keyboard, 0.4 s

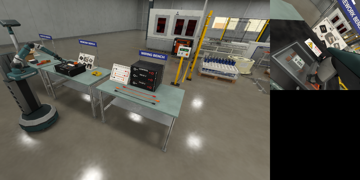R -1250 849 2102, 11 99 -5, 45 -1 89, 29, tips 14 17 124, 14 76 125, 6 45 62. Base. Camera 1804, 3 53 85, 100 -6 0

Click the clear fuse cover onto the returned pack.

> d3 r12 z18 thumb 0 -24 2 index -1 25 2 middle 0 -1 5
